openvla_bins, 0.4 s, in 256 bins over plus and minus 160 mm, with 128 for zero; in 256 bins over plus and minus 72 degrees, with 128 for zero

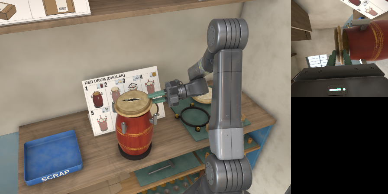R 24 8 1065, -97 22 -8, 12 77 63, 22. Base. Camera 967, 0 -79 -62

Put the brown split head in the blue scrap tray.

127 125 120 128 121 131 37 128 128 128
